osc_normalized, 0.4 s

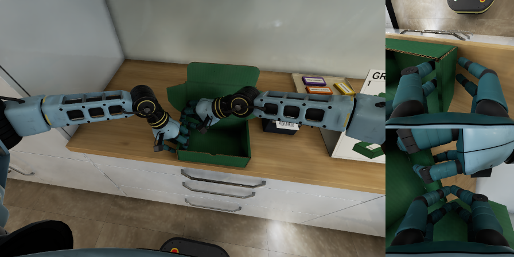R 510 104 109, 18 75 -64, 15 62 77, 0, tips 18 -4 129, 19 7 131, -19 9 132, -19 -2 128. L 437 117 40, 3 -36 -93, -6 93 -37, 24, tips 18 22 130, 19 -19 129, -19 -18 129, -19 20 130. Base. Head 10 53. Camera 129 15 563, 59 10 -80, 17 -98 0

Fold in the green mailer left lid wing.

[-0.046, -0.360, 0.004, -0.556, 0.084, 0.141, 0.68, 0.000, -0.049, 0.001, 0.000, 0.061, 0.007, 0.000, 0.062, 0.006, 0.000, -0.059, 0.002, 0.004, 0.151, 0.428, -0.022, -0.195, -0.398, 0.45, 0.000, 0.009, 0.005, 0.000, -0.006, 0.002, 0.000, -0.017, 0.003, 0.000, 0.012, 0.006, 0.000, 0.000, 0.000, 0.000, 0.000]
